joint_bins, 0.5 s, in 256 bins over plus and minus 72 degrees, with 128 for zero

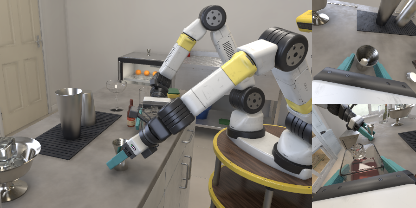R joints 12 20 -17 127 80 62 33, 563 -150 40, 51 74 -44, 82 -57 0, 110. L joints -1 38 0 87 47 39 88, 759 2 28, 38 -60 -71, -85 -53 0, 64. Camera 1027 724 476, -45 -83 -33, -88 46 4

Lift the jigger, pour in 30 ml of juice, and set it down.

128 129 128 128 129 128 128 162 128 128 128 128 128 128 128 56
